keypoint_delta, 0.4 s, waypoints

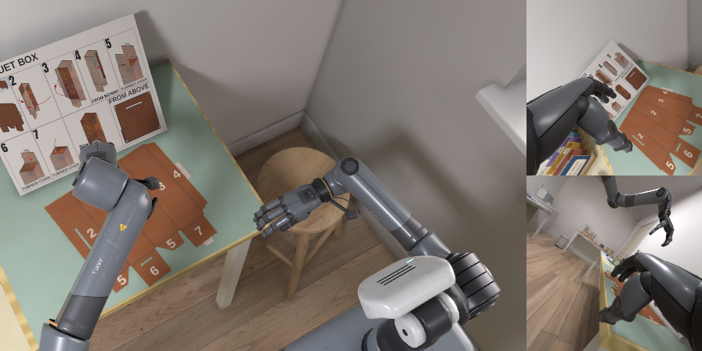R 220 1426 595, -54 79 -29, -69 -61 -38, 71, tips 17 3 124, 27 89 125, 6 90 125, -16 90 121. L -155 1136 560, 0 100 -1, 26 0 -97, 89, tips 17 5 124, 28 -99 125, 6 -101 125, -17 -100 121. Base. Camera 1482, 12 88 46, 99 -13 0

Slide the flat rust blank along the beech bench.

R500502499483484491519516511t500514500i499488500m500488500r501488500 L502592523472501504528499502t500501500i500500501m500501500r500500500 B500500500
